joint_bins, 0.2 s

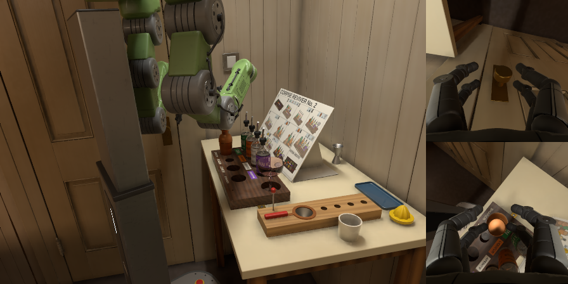R joints -37 -23 70 64 70 -122 69, 347 150 172, -15 47 -87, 96 30 0, 48, tips 19 -32 147, 18 33 147, -18 25 144, -18 -25 144. L joints 55 -34 30 129 119 142 55, 211 425 151, 6 25 -97, -97 22 0, 65, tips 18 40 147, 18 -41 147, -18 -40 147, -18 40 147. Torso joints 827. Base. Camera -242 -812 529, 45 81 -36, 86 -51 -7

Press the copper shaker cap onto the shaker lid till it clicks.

123 130 136 124 126 117 138 50 128 134 128 128 123 128 128 130 129 128 126 129 128 128 128 128 128 128 128 131 128 128 128 128 128 128 128 128 128 128 128 128 128 128 128 128
